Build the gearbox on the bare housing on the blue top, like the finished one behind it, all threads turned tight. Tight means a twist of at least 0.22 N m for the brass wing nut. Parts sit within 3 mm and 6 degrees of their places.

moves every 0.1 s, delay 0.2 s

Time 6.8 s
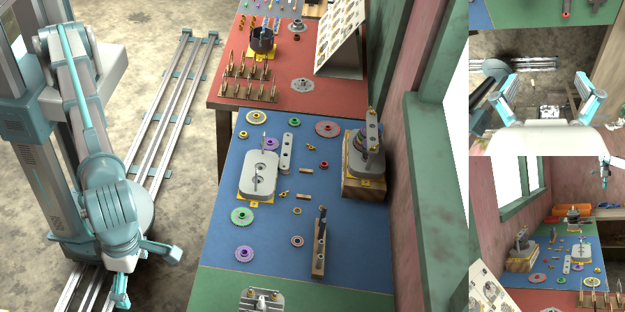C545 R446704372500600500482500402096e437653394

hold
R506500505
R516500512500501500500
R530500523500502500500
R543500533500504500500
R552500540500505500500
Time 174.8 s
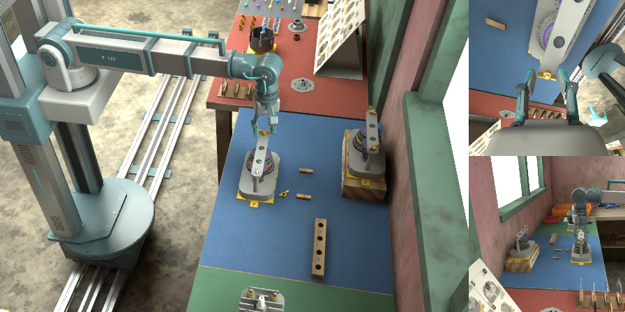C545 R520748525500600500405500470042e496693533

R500500500500421500500
R500500500500421500500
R500500500500421500500
R500500500500421500500
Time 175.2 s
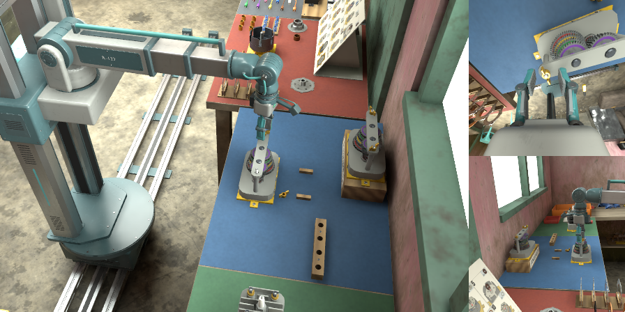C545 R520748525500600500464500407042e496693533

R500500500500421500500
R500500500500421500500
R500500500500421500500
R500500500500421500500
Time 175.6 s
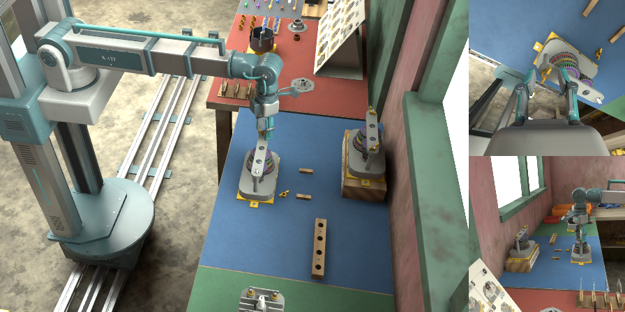C545 R520748525500600500551500414042e496693533

R500500500500420500500
R500500500500420500500
R500500500500421500500
R500500500500421500500
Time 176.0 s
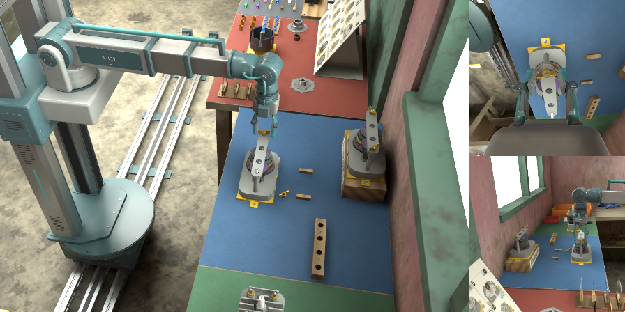C545 R520748525500600500599500486042e496693533

R500500500500425500465
R500500500500446500500
R500500500500470500500
hold
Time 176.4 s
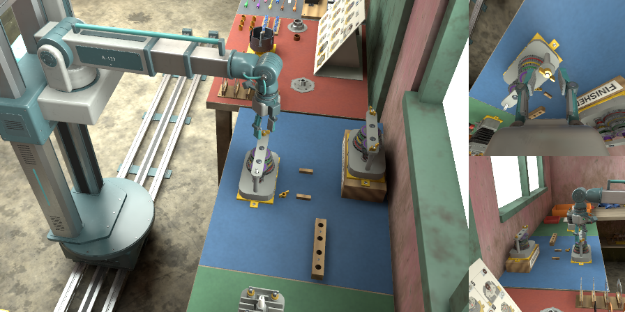C545 R520748525500600500573500568042e496693533

hold
hold
hold
R499500499500500500500
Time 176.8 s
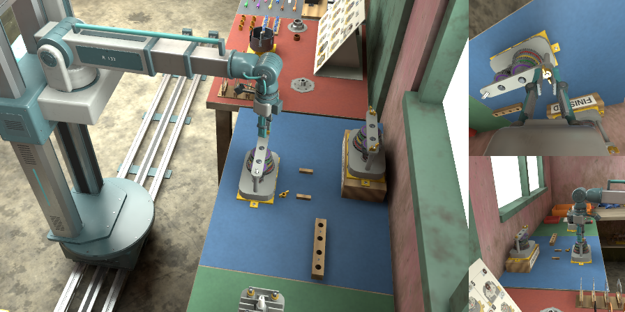C545 R520748525500600500553500585015e496693533

hold
hold
R499500499500525500500
R499500499500550500500
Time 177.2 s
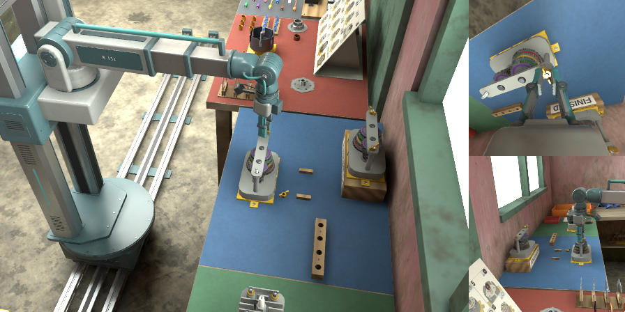C545 R520748525500600500553500585015e496693533

R499500499500570500500
R499500499500577500500
R499500500500580500500
R500500500500580500500
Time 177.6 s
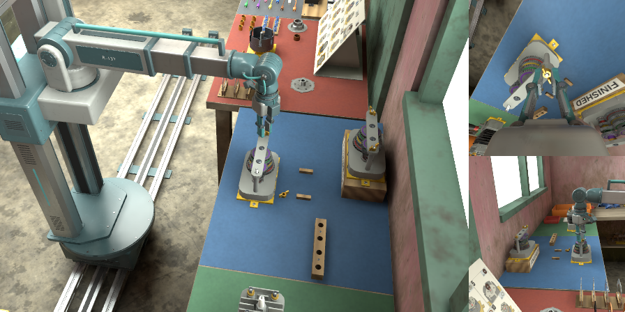C545 R520748525500600500588500547015e496693533

R500500500500579500500
R500500500500579500500
R500500500500579500500
R501500499500579500500
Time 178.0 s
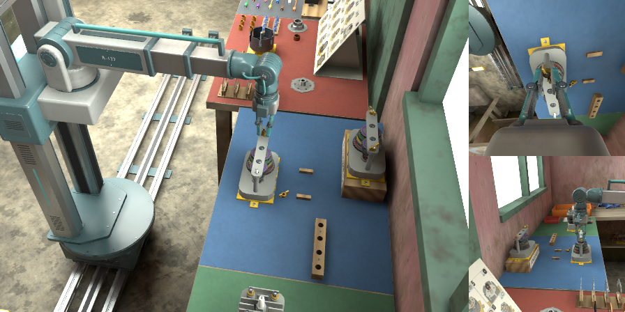C545 R519748525500600500592500460015e496693533

R501500499500579500500
R501500499500580500500
R501500499500580500500
R501500499500580500500
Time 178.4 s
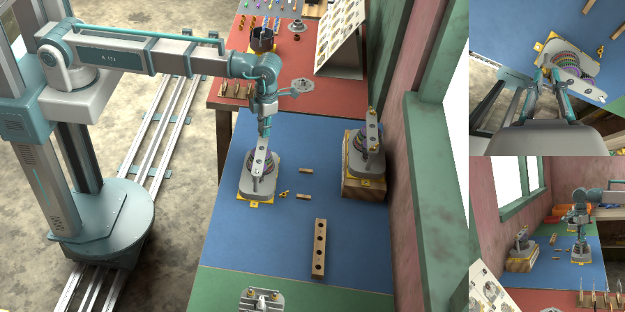C545 R519748525500600500526500404014e496693533

R501500499500579500500
R501500498500579500500
R501500498500579500500
R501500498500580500500
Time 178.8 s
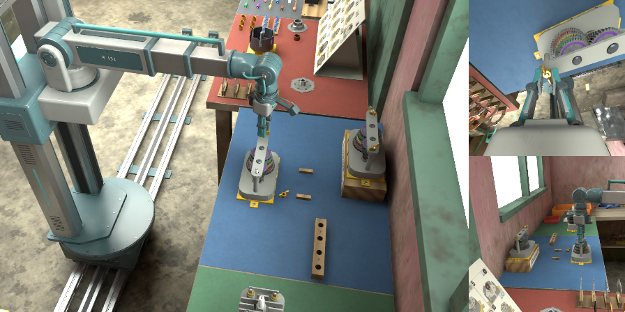C545 R519748526500600500441500419014e496693534

R501500498499580500500
R501500497499580500500
R500500497499579500500
R500500497499579500500
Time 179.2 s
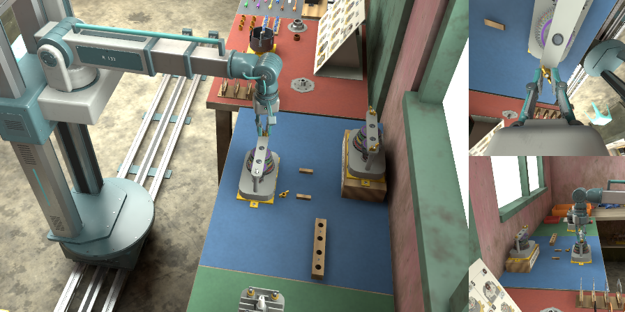C545 R519748526500600501400500496014e496693533

R500500497499579500500
R499500497499580501500
R499500498500580501500
R499500498500575501500
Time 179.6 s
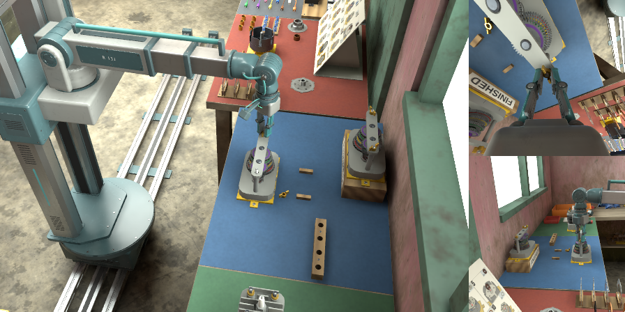C545 R520748526500600501434500576014e496693533

R499500498500554500500
R499500498500530500527
hold
R499500499500504501500
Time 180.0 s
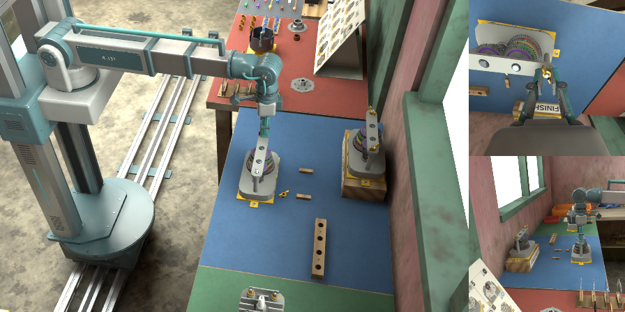C545 R520748525501600500505499600014e496693533

hold
hold
hold
hold
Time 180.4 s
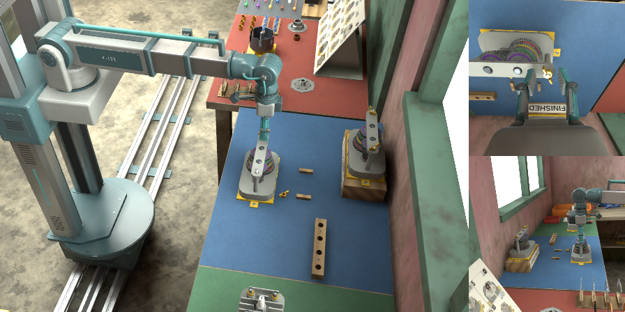C545 R520748525500600500511500599042e496693533

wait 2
R500500500500475500500
R500500500500450500500
R500500500500430500500
R500500500500424499500
R500500500500422499500
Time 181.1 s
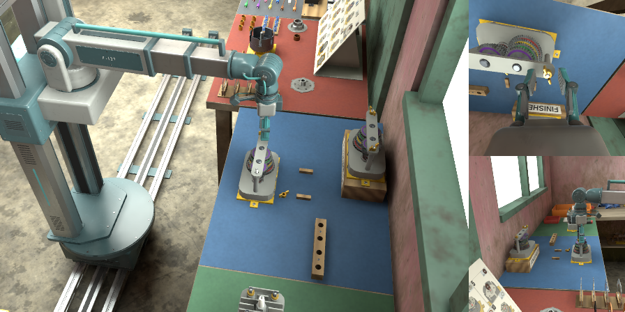C545 R520748525500600500489500599042e496693533

R500500500500421500500
R500500500500421500500
R500500500500420500500
R500500500500421500500
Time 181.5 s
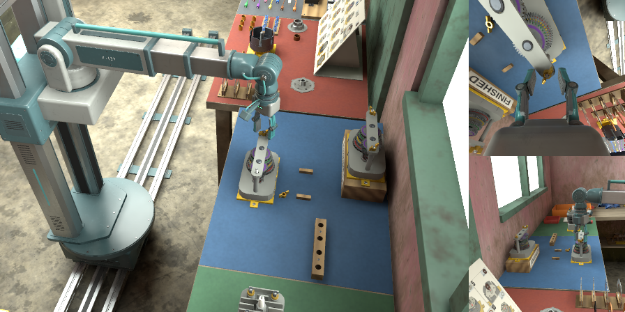C545 R519748525500600500417500556042e496693533

R500500500500421500500
R500500500500421500500
R500500500500420500500
R500500500500420500500
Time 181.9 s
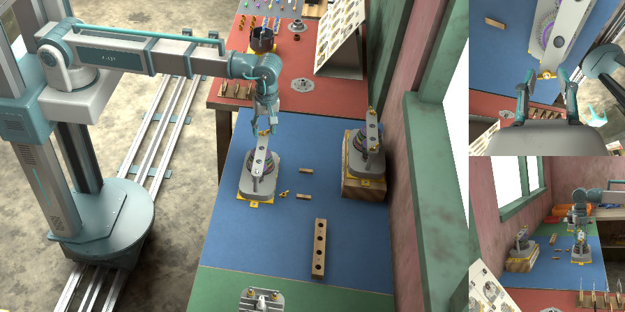C545 R519748525500600500405500470042e496693533

R500500500500421500500
R500500500500421500500
R500500500500421500500
R500500500500421500500
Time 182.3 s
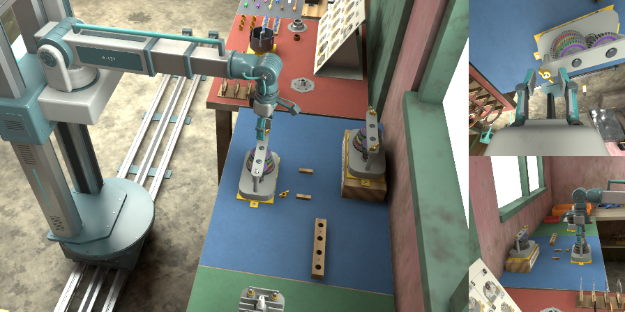C545 R519748525500600500464500407042e496693533

R500500500500421500500
R500500500500421500500
R500500500500421500500
R500500500500421500500
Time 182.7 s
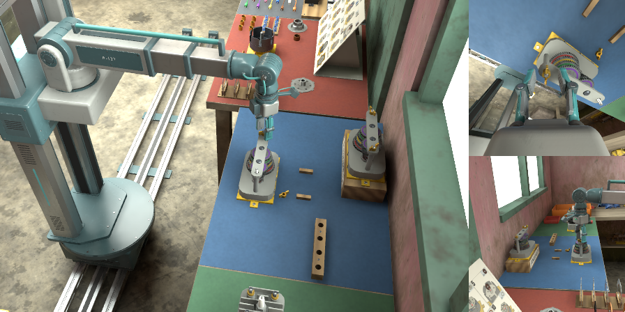C545 R520748525500600500551500414042e496693533

R500500500500420500500
R500500500500420500500
R500500500500421500500
R500500500500421500500
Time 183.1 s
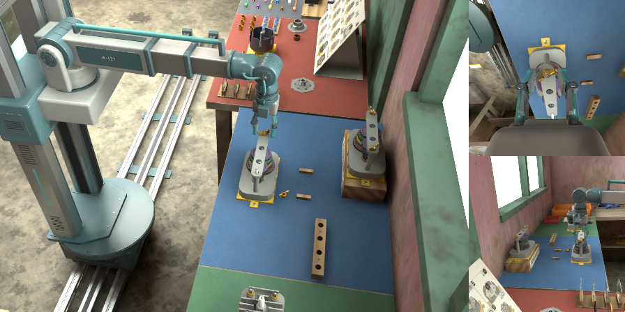C545 R520748525500600500599500486042e496693533

R500500500500425500465
R500500500500446500500
R500500500500470500500
hold
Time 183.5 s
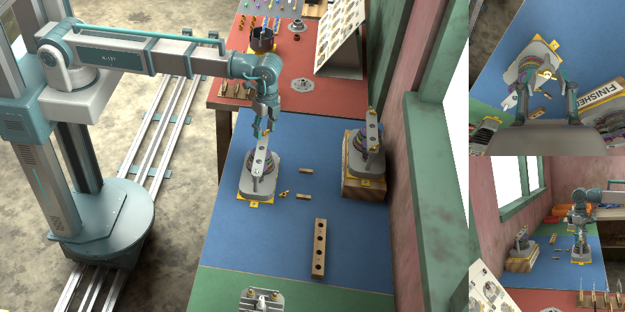C545 R520748525500600500573500568042e496693533

hold
R499500499500499500500
hold
hold
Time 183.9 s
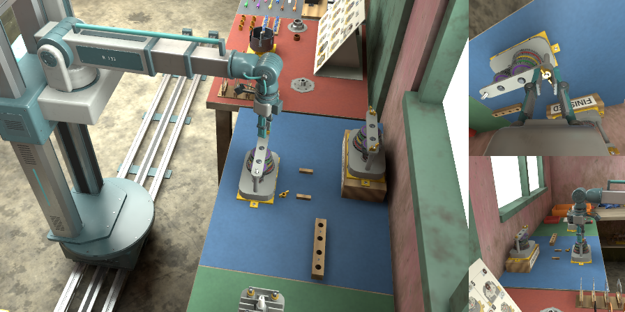C545 R520748525500600500553500585015e496693533

hold
hold
hold
R500500499500525500500
R500500499500550500500
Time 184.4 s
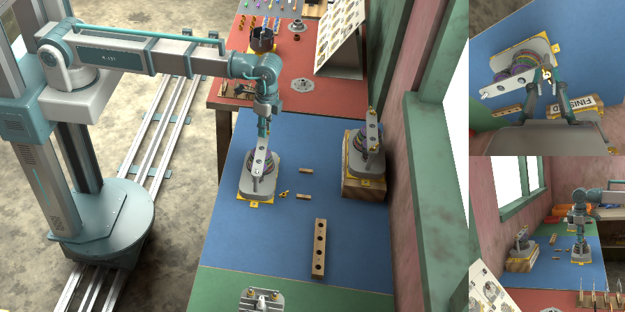C545 R520748525500600500552500585015e496693533

R500500499500571500500
R500500499500578500500
R500500499500580500500
R500500499500580500500
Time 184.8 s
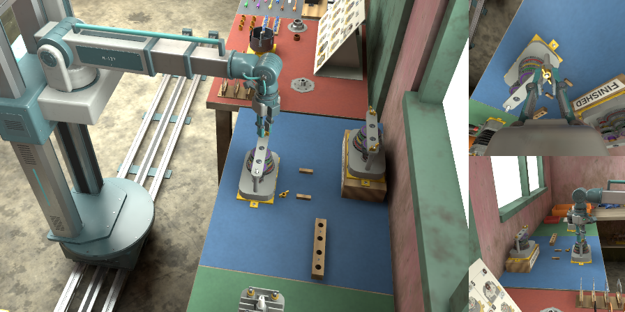C545 R520748525500600500588500547015e496693533

R500500499500580500500
R500500499500580500500
R500500499500580500500
R500500499500580500500
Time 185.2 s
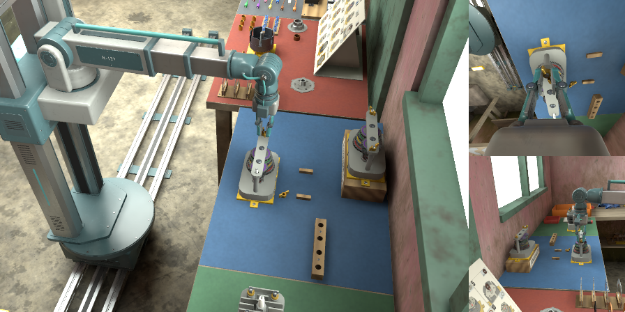C545 R519749525500600500592500461015e496693533

R500500499500580500500
R501500499500580500500
R501500499500581500500
R501500499500581500500
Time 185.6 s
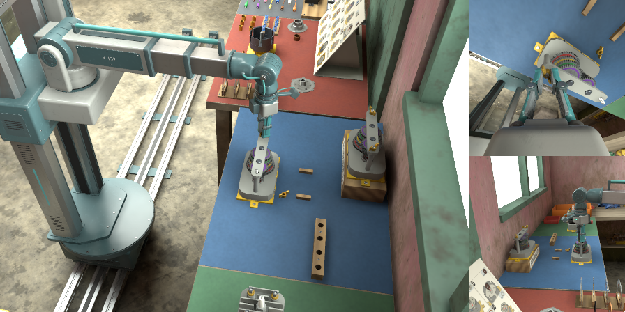C545 R519749525500600500527500404015e496693533

R501500498500581500500
R501500498500580500500
R501500498500580500500
R500500498500580500500
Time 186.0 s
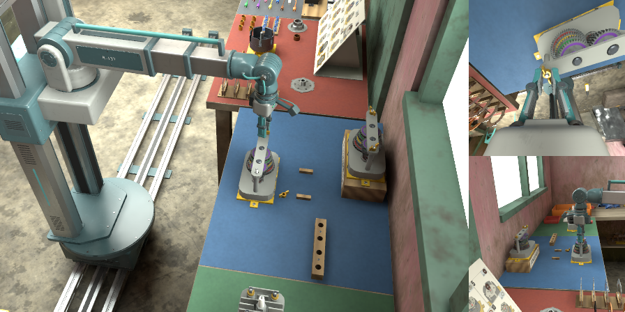C545 R519749525500600500441500419015e496693534

R500500498500580500500
R500500498500580500500
R500500498500581500500
R500500498500581500500
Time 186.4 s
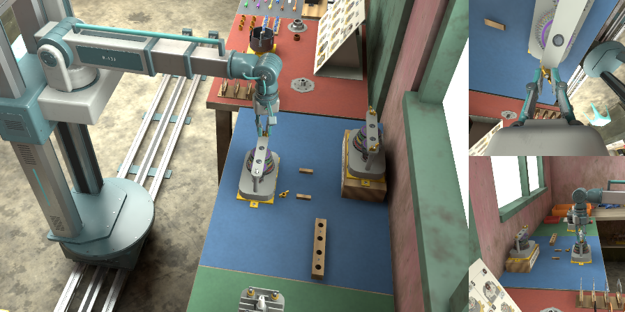C545 R519749526500600500400500495015e496693534

R500500498500581500500
R500500498500580500500
R500500498500580501500
R500500498500576501500
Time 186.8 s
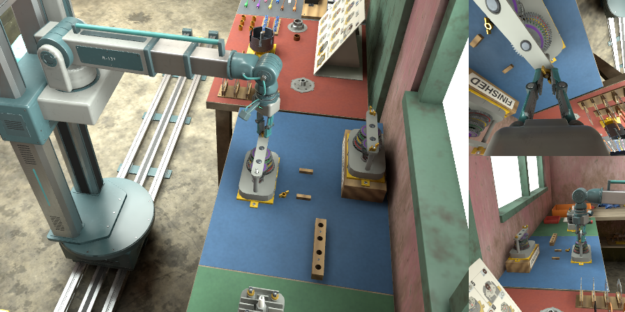C545 R520749525500600501434500575015e496694533

R500500498500556501500
R500500498499532500527
hold
hold
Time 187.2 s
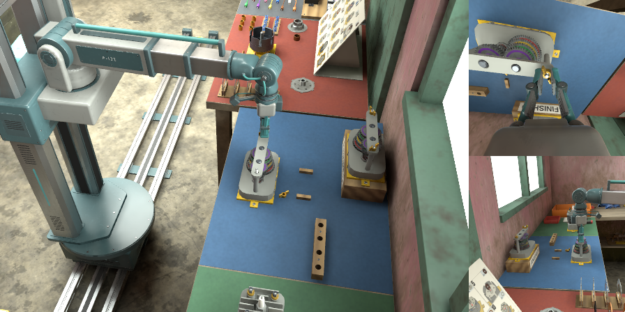C545 R520749525500600501504499600015e496694533

hold
R500500500
hold
hold
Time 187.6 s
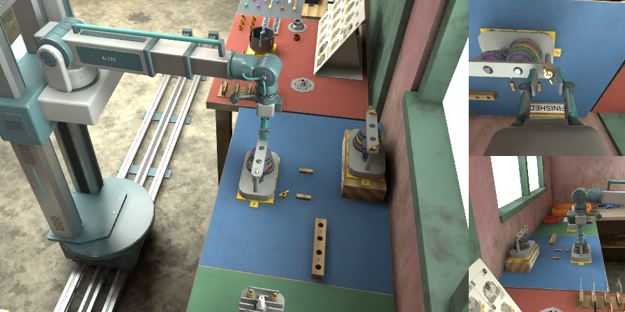C545 R520749525500600500511500599040e496694533

hold
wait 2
R500500501500475500500
R500500501500450500500
R500500502500430500500
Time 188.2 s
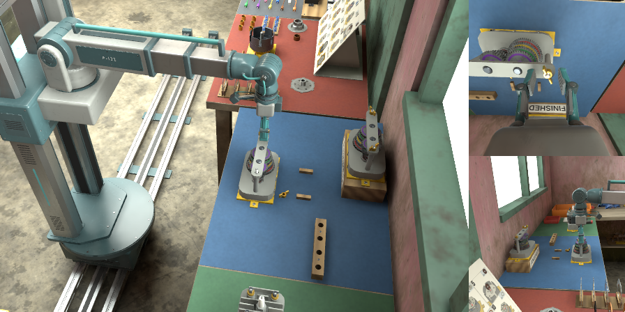C545 R520749525500600500510500599042e496694533

R500500501500424500500
R500500501500422500500
R500500501500421500500
R500500500500421500500
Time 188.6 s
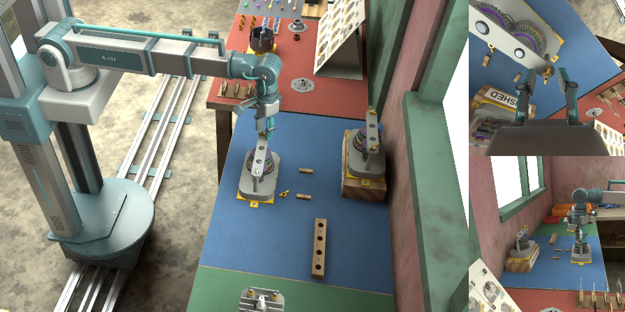C545 R520749525500600500440500580042e496694534

R500500500500421500500
R500500500500421500500
R500500500500420500500
R500500500500420500500
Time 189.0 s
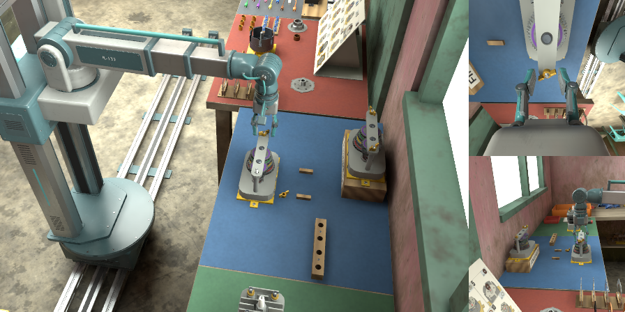C545 R520749526500600500400500503042e496694534

R500500500500421500500
R500500500500421500500
R500500500499421500500
R500500500499421500500
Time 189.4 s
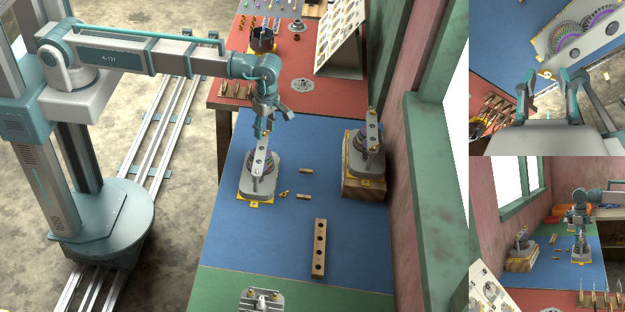C545 R520749526500600500435500424042e496694534

R500500500500421500500
R500500500500421500500
R500500500500421500500
R500500500500420500500
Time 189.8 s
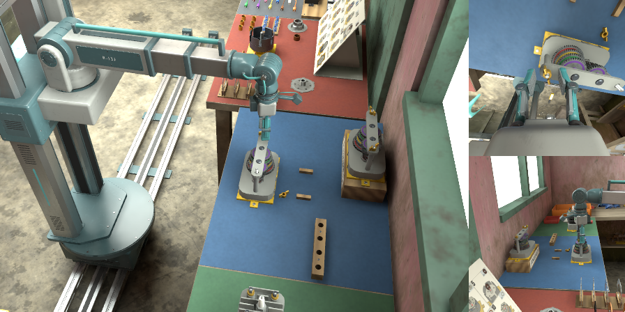C545 R520749526500600500519500402042e496694534

R500500500500420500500
R500500500500421500500
R500500500500421500500
R500500500500421500500
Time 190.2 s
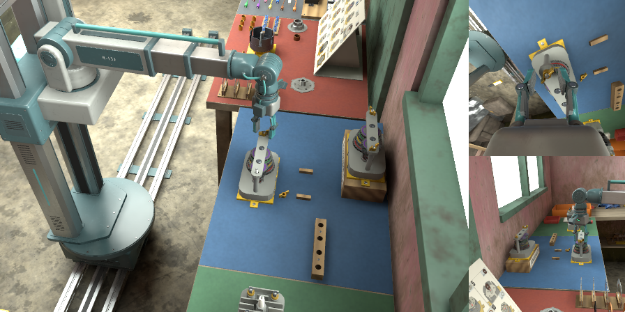C545 R520749526500600500589500454042e496694534

R500500500500421500500
R500500500500421500500
R500500500500425500465
R500500500500446500500
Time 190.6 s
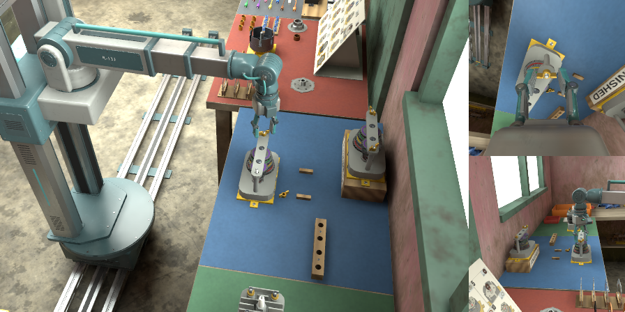C545 R520749526500600500591500541042e496694534

R500500500500469500500
hold
hold
hold
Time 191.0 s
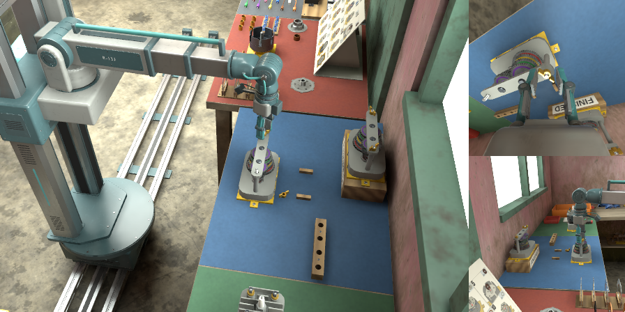C545 R519749525500600500554500584030e496694534

hold
hold
hold
R500500500500525500500
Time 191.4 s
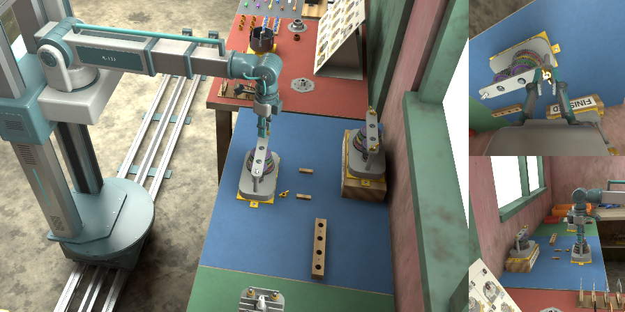C545 R519749525500600500552500585015e496694534

R500500500500550500500
R500500500500570500500
R500500500500577500500
R500500500500579500500
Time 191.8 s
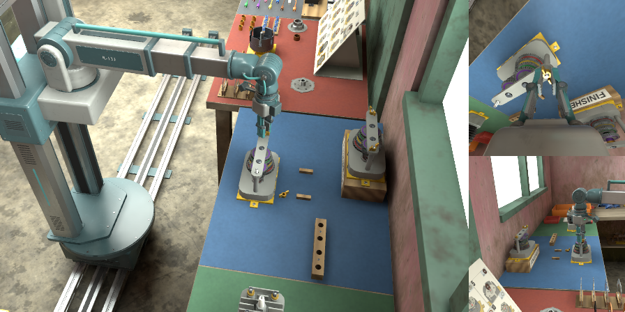C545 R519749525500600500576500565015e496694534

R500500500500579500500
R500500500500579500500
R500500500500579500500
R500500500500579500500
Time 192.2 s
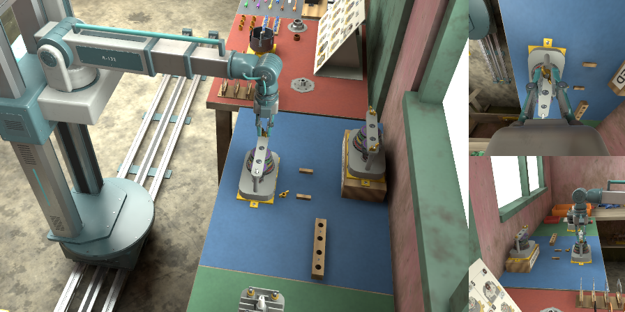C545 R520749525500600500598500482015e496694533

R500500500500580500500
R500500500500580500500
R500500500500580500500
R500500500500579500500
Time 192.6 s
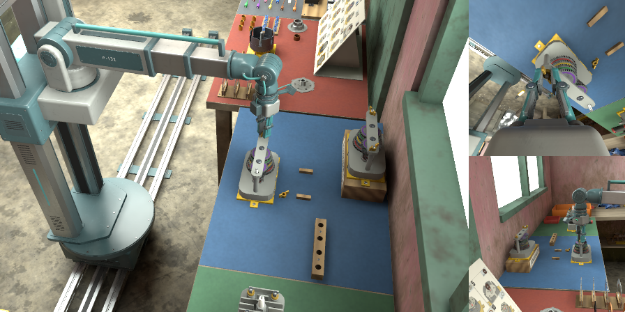C545 R520749525500600500547500412015e496694533

R500500500500579500500
R500500500500579500500
R500500500500579500500
R500500500500579500500
